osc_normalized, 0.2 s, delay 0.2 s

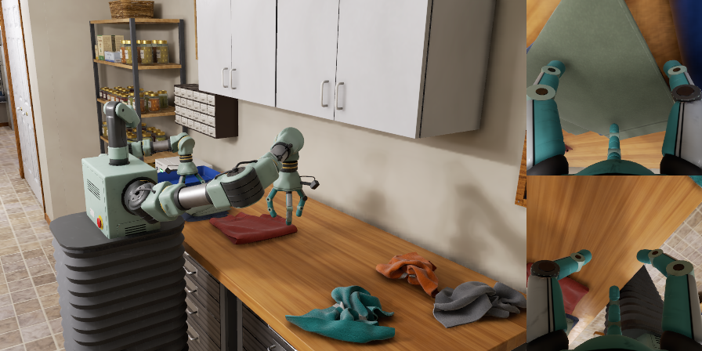R 421 -407 210, 0 0 -100, -100 0 0, 74, tips 0 -45 146, 39 22 146, -39 22 147. L 469 427 44, 0 -15 -99, 0 99 -15, 142, tips 0 82 147, 71 -41 146, -71 -41 146. Base. Camera -453 -1593 765, 53 80 -28, 84 -55 1

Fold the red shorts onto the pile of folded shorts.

[0.000, 0.000, 0.000, 0.000, 0.000, 0.000, -0.04, 0.000, 0.000, 0.000, 0.000, 0.000, 0.000, 0.000, 0.000, 0.000, 0.032, 0.000, -0.004, 0.000, 0.000, 0.000, -1.00, 0.000, 0.000, 0.000, 0.000, 0.000, 0.000, 0.000, 0.000, 0.000, 0.000, 0.000, 0.000]
